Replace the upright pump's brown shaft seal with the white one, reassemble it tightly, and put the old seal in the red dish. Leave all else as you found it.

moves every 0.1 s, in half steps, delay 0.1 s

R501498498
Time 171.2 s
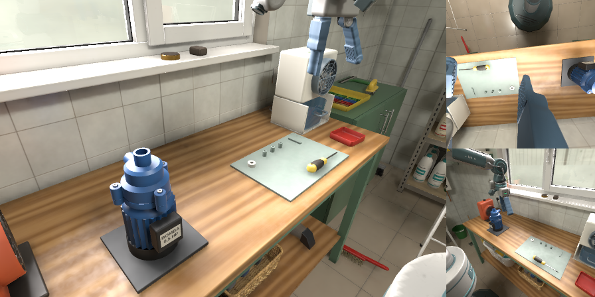C529 R549534396500600499406500465090e586446312

B504498500
B515493500
B528485500
B541479500
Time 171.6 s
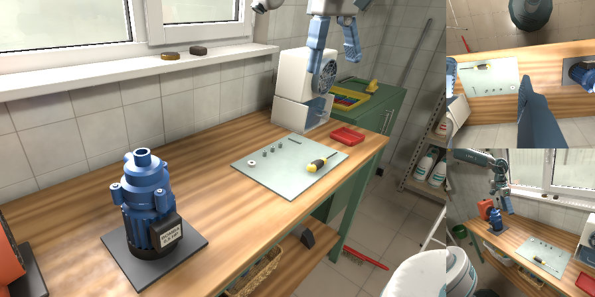C529 R549534399500600500406500465090e586446314

B549475501
B552473501
B550474500
B544478500
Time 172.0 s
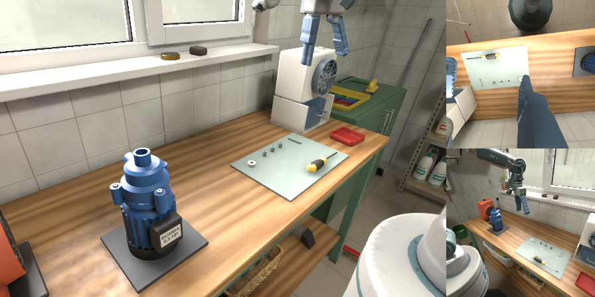C529 R552535423500600499406500465090e588446336

B533483500
B519490500
hold
hold
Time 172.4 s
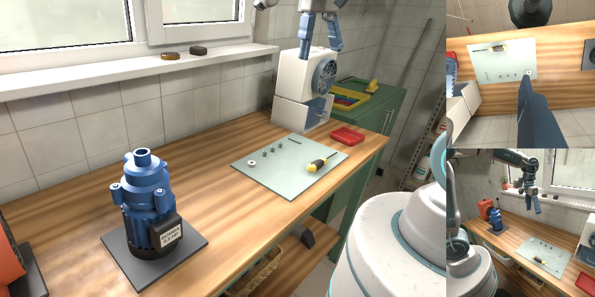C529 R554535436500600499406499465090e591446350

hold
hold
hold
hold
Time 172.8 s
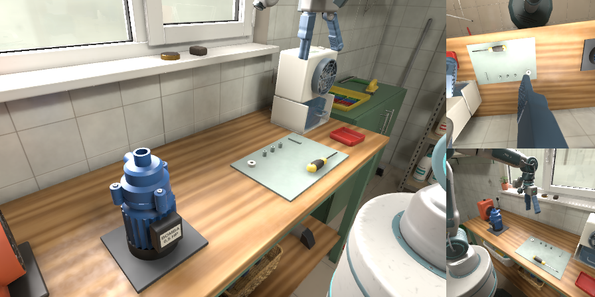C529 R553535436500600499406500465090e590446351

hold
R505506496499494496466
R509520495497484490500
R515540495497472482500
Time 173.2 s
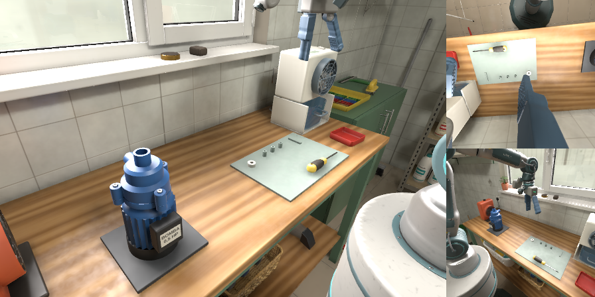C529 R554536435502600498407501462085e590446351

R521556492495460474500
R526570490492448467500
R529578492491440461500
R531582493492438459500
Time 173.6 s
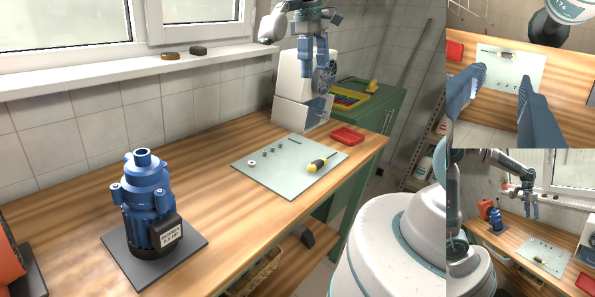C529 R559548434522598498426515435056e586448357

R531582493493438461500
R531582491493438461500
R529582493491438461500
R527582494491438461500
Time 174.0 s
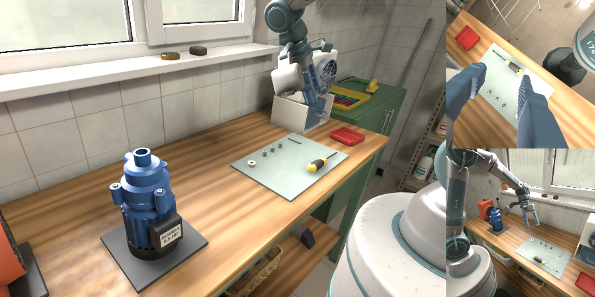C529 R565566433548587508469526409056e578451363

R528580496493438461500
R527580494493438461500
R528582496493438461500
R526582496491438461500
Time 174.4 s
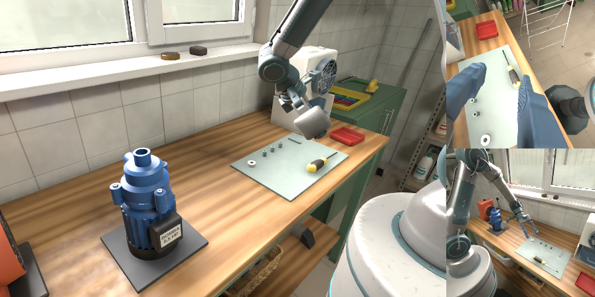C529 R571586432564570532525520405056e563460373

R524582497491440463500
R523580500492448467500
R523578501494458473500
R523576508497472482500
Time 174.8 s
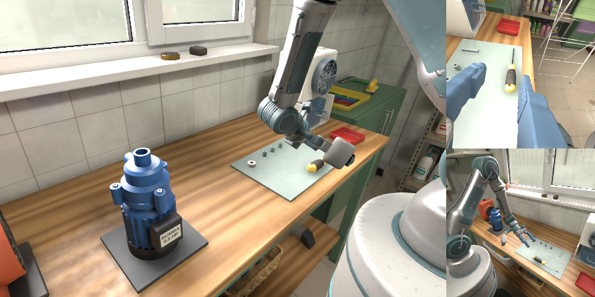C529 R576603433563557553562503422056e550473383

R522574512499484490500
R520564513499492496500
R518554511
R515536508
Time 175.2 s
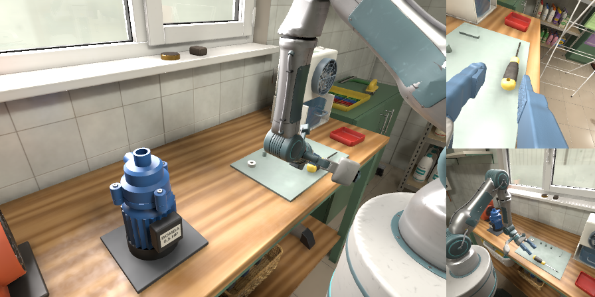C529 R580617435562554557568500427056e545487393

R510522505
R504508501
hold
hold
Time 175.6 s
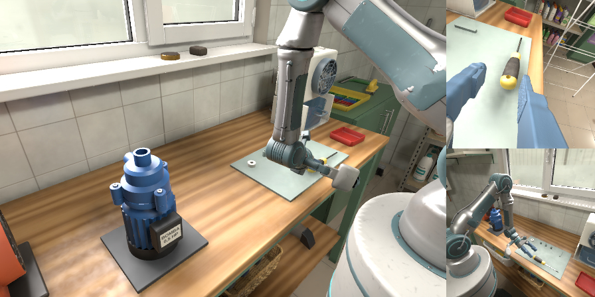C529 R581620436561554557568500427056e544490395

R502498499
hold
hold
hold
R504496499
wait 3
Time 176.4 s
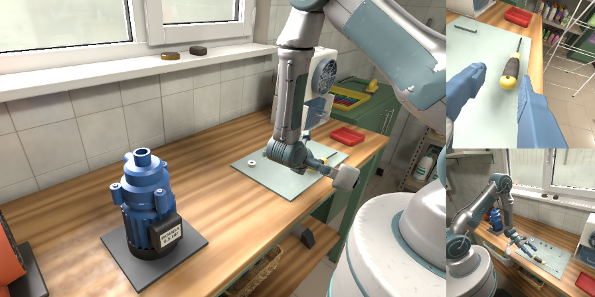C529 R581620436561554557568500427056e545490396

R507500502
R511502507502500499500
R519506513
R525510520
R528516523
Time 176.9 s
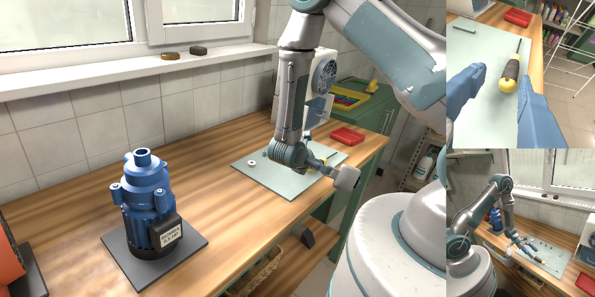C529 R583621438562554558568500427056e547492399

R528520523502500499500
R523520520
R518516518
R512510511
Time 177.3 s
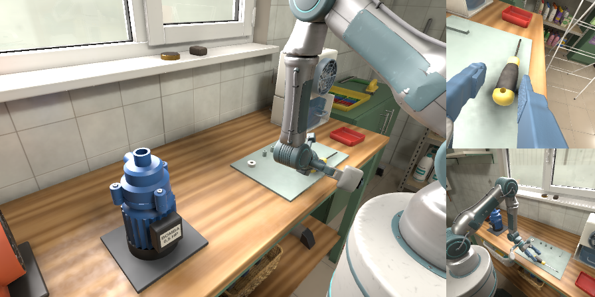C529 R588625443562553558568500427056e550496403

R506504507
hold
hold
hold
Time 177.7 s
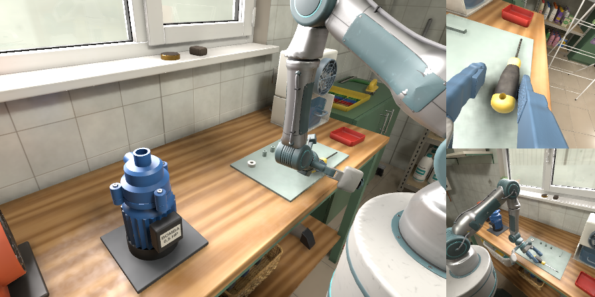C529 R589627445562553558568500427056e551497405

hold
R502498499500500500460
R502498499500500500460
R502498499500500500460
hold
R501498498500500500460
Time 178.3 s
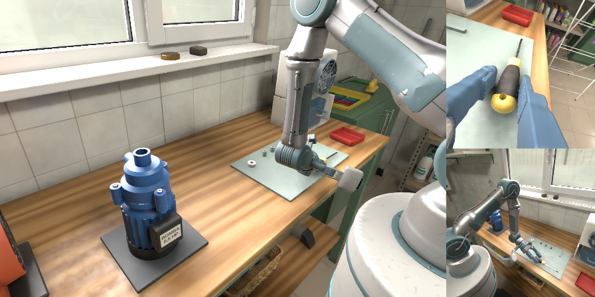C529 R589627445562553558568500427033e551497406

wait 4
R502494499
R500488500499500502500
R501472502498502507500
R499454504495506512500
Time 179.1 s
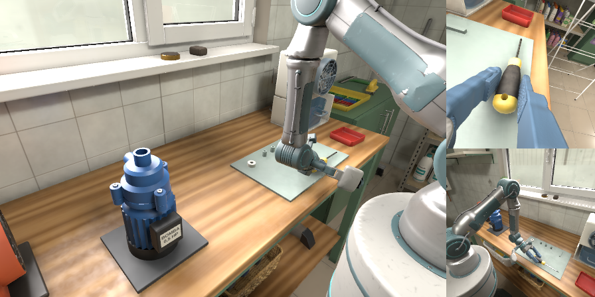C529 R589626445562554558568500427033e551496405

R497432509492510521500
R494418514488514531500
R487410519486516537500
R476412526483518542500
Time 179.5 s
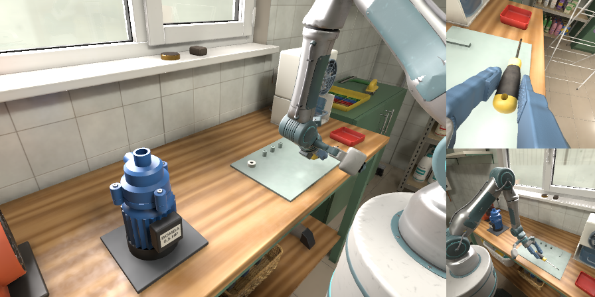C529 R588612447555568548562506421033e566473393

R462418534482520545500
R454428541483520547500
R450436544483520547500
R451442546483520549500
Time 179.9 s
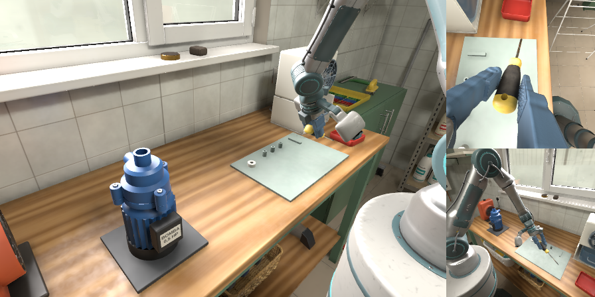C529 R581598453539586534548512413033e577462384

R453444547482520551500
R456448548480522554500
R459450552477524557500
R462454555476526561500
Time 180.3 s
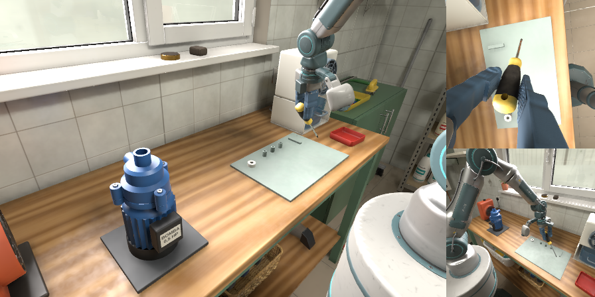C529 R571586463510598517530514405033e585460383

R465460558476526566500
R470474555479524563500
R476488547481520556500
R484504530487516539500
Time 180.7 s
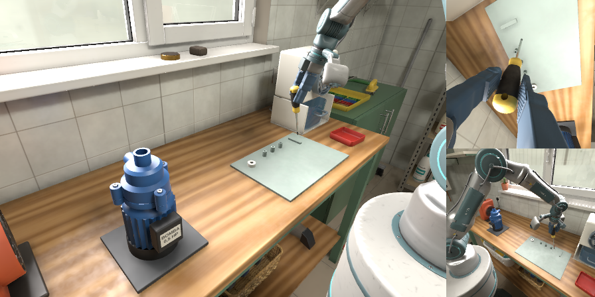C529 R564578477465594502505504400032e595468396

R491514517491512526500
R493516504496506514500
R498514499
R499508496
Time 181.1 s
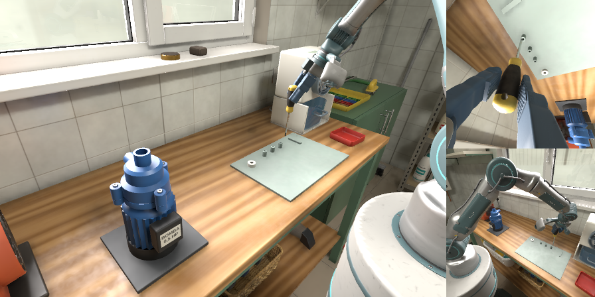C529 R562580481451587499499498400032e597472400

R499502496
hold
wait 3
R496496495
hold
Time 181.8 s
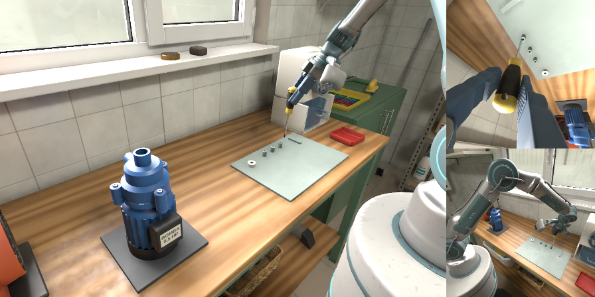C529 R562582481450587499498498400032e597472401

hold
R499498496
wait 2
R497500497
R494504495
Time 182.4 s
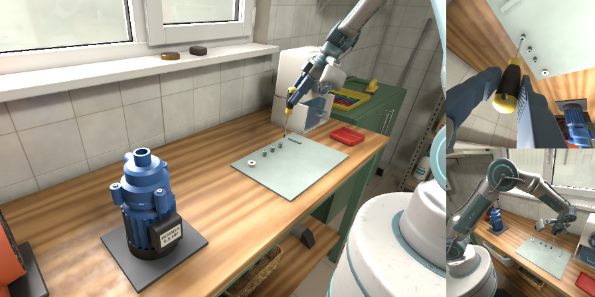C529 R562582480450587499498498400032e597472401

R490510495
R489512493
R489510493
R492506494
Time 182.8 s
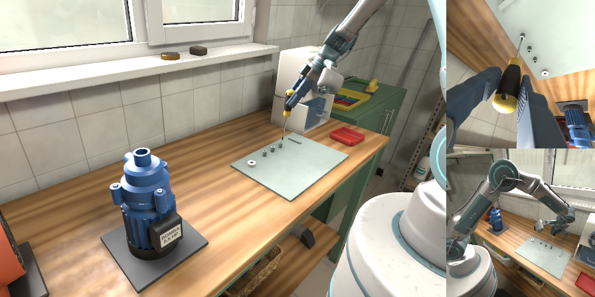C529 R560585479450587499499498400032e596473402

R494502495
hold
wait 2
R501500498
R501504498
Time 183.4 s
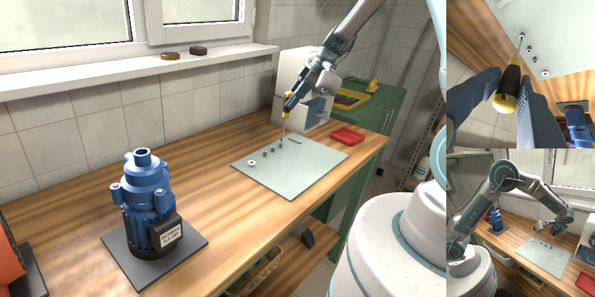C529 R559585479450587499499498400032e596473402

R501508498
R499508498
R499508496
R499510496
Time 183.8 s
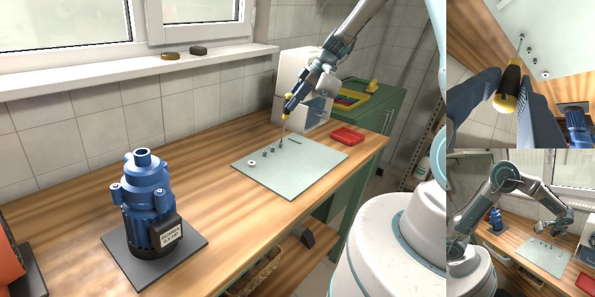C529 R559588479450587499499498400032e596474403

R501510496
R501510498
R499498498
hold
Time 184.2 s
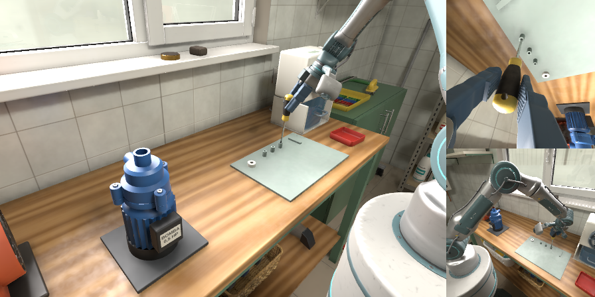C529 R559588479450586500499499400032e596475403

hold
hold
hold
hold
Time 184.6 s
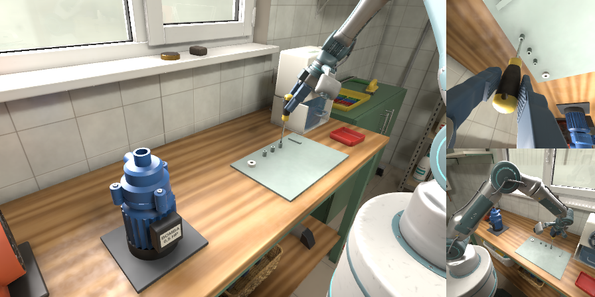C529 R559588479450587499498498400032e596475403

R501498496
hold
hold
R499502498
R499508498
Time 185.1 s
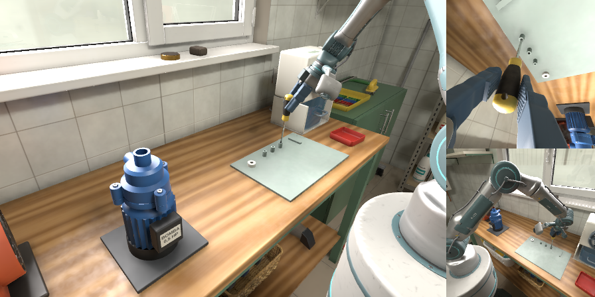C529 R559588479450587500498499400032e596475403

R499512496
R499498498
hold
hold
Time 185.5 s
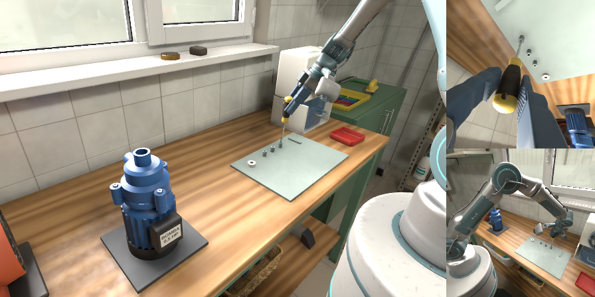C529 R559590479450587499498498400032e596475404

hold
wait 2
R499496496
R499494496
R499490496
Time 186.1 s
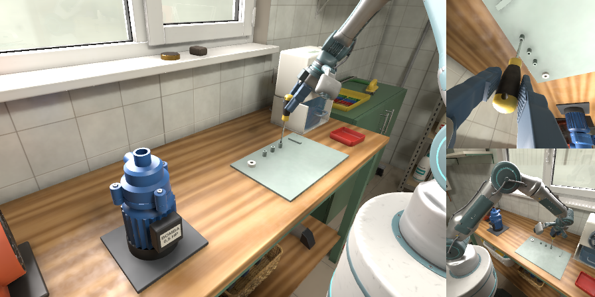C529 R559589479450587499498498400032e596475403

R499486496
R499482496
R499480498
R499480498
